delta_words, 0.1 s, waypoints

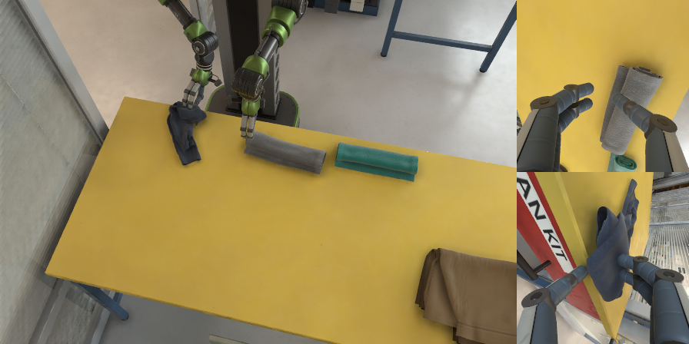R -302 1510 1101, -37 50 -78, -21 -86 -45, 40, tips 0 -29 145, 12 28 146, -12 28 146. L -74 1385 900, -9 93 -36, 22 37 90, 26, tips 0 22 146, 12 -20 147, -12 -21 147. Base. Camera 2328, -3 88 47, 100 3 0

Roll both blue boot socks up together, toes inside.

R down 15 near 1 tipaway 0 close 1t500500500i500500500m500500500 L right 0 close 1t500500500i500500500m500500500 B500500500
